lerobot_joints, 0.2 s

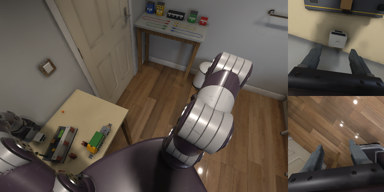R joints 55 -1 72 90 9 2 -154, 257 -469 159, 17 -24 -96, -99 -2 -17, 64. L joints 33 56 31 55 -7 30 28, 491 484 92, 9 13 -99, -82 58 0, 70. Torso joints 870. Base. Camera 8 -25 883, 51 -21 -84, -38 -93 0
{"right_j1.pos": 55.3, "right_j2.pos": -0.7, "right_j3.pos": 72.4, "right_j4.pos": 89.9, "right_j5.pos": 9.0, "right_j6.pos": 1.6, "right_j7.pos": -154.1, "right_grip.pos": 68, "left_j1.pos": 32.9, "left_j2.pos": 56.4, "left_j3.pos": 30.7, "left_j4.pos": 54.6, "left_j5.pos": -7.1, "left_j6.pos": 30.0, "left_j7.pos": 27.7, "left_grip.pos": 74, "t1.pos": 870.3, "forward.pos": 0.0, "left.pos": 0.0, "turn_left.pos": 0.0}

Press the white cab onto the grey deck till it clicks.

{"right_j1.pos": 55.3, "right_j2.pos": -0.6, "right_j3.pos": 72.3, "right_j4.pos": 90.0, "right_j5.pos": 9.0, "right_j6.pos": 1.5, "right_j7.pos": -154.1, "right_grip.pos": 68, "left_j1.pos": 32.9, "left_j2.pos": 57.1, "left_j3.pos": 31.0, "left_j4.pos": 54.3, "left_j5.pos": -7.4, "left_j6.pos": 28.7, "left_j7.pos": 27.9, "left_grip.pos": 74, "t1.pos": 870.4, "forward.pos": 0.0, "left.pos": -0.3, "turn_left.pos": 0.0}
